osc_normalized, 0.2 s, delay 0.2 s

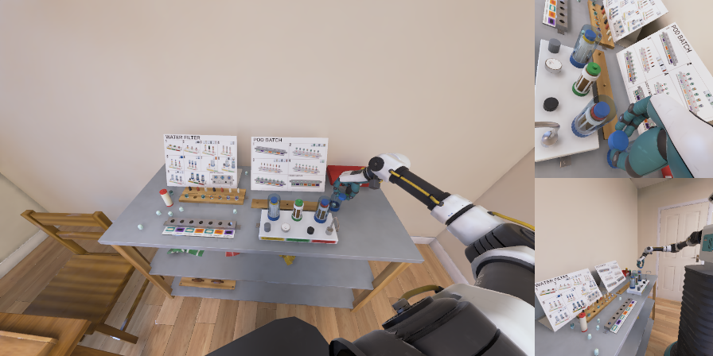R 432 -524 191, 0 0 -100, 89 46 -1, 24, tips 15 27 124, 24 66 125, 6 66 125, -10 42 58, -22 41 52. Base. Head -22 40. Camera 68 -39 723, 71 -29 -64, -38 -93 0

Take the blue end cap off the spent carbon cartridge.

[-0.045, -0.092, -0.264, 0.004, -0.004, 0.058, 0.80, 0.000, 0.000, 0.000, 0.000, 0.000, 0.000, 0.000, 0.000, 0.000, 0.000, 0.000, 0.000, 0.000, 0.000, 0.000, 0.000, 0.000, 0.000, 0.000, 0.000]
